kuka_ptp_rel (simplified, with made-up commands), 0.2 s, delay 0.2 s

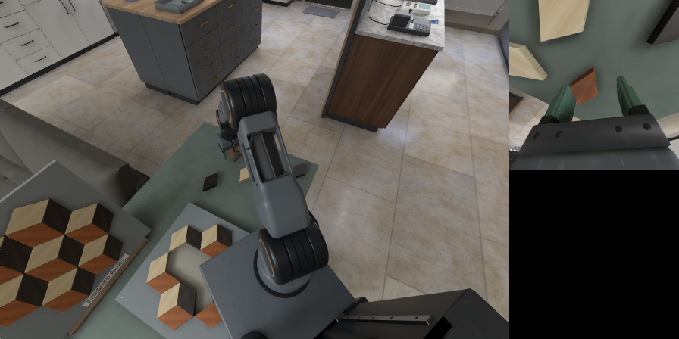R joints 12 49 92 0 39 -7, 547 -105 899, -1 0 -100, 8 100 0, 68. Torso joints 583. Base. Camera 1 128 1600, 48 -31 -82, -54 -84 0

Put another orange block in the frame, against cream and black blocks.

PTP_REL {A1 0.32, A2 1.22, A3 -1.48, A4 0.00, A5 0.24, A6 -0.32}
